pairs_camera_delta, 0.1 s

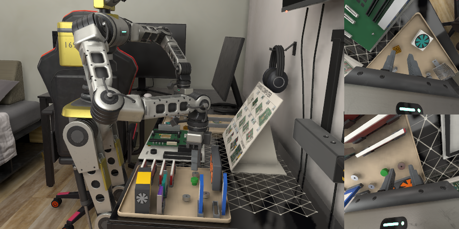R 79 164 1053, -2 97 25, 26 -23 94, 37. L 51 -16 1568, -3 97 24, -46 -23 86, 33. Base. Camera 1228, 2 -97 -25

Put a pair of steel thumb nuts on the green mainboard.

R: position x=+0 y=+0 z=+0 | L: position x=+8 y=-11 z=+64 rotation rx=-0.1 ry=+1.0 rz=+0.1 | base forward=+0 left=+0 turn_left=+0.0
